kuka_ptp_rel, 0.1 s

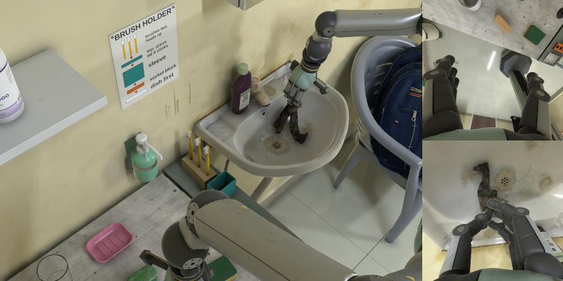R joints 88 57 -99 84 -70 -2 40, 597 -397 142, 16 5 -99, 22 97 9, 0, tips 0 -8 145, 23 0 145, 0 9 149, -23 -4 145. L joints -18 133 9 109 -62 33 -142, 460 446 338, 0 0 -100, 0 -100 0, 126, tips 0 76 145, 23 -74 147, 0 -74 147, -23 -74 147. Torso joints 859. Base. Camera 233 755 1259, 34 -57 -75, -85 -53 1

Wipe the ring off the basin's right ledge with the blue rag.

R: GRIP(0.3)
